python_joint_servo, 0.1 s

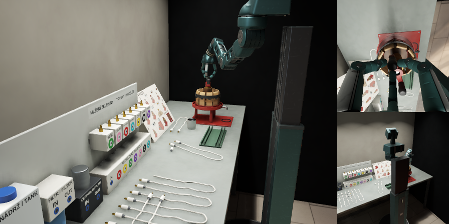R joints 71 58 61 20 -84 153, 317 -566 308, 1 1 -100, -77 64 0, 26, tips 0 -24 150, 18 10 150, -17 10 150. Torso joints 812. Base. Camera 175 1408 637, 20 -94 -29, -98 -21 -1
arm.servo_j([1.239, 1.008, 1.063, 0.350, -1.462, 2.677])
arm.gripper.move(0.026)
arm.move_thumb(0.000, -0.024, 0.150)
arm.move_index(0.018, 0.010, 0.150)
arm.move_middle(-0.017, 0.010, 0.150)
torso.move(0.812)
base.move(0.000, 0.000, 0.000)

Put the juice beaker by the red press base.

arm.servo_j([1.239, 1.030, 1.075, 0.349, -1.492, 2.688])
arm.gripper.move(0.043)
arm.move_thumb(0.000, -0.029, 0.151)
arm.move_index(0.026, 0.015, 0.151)
arm.move_middle(-0.026, 0.015, 0.152)
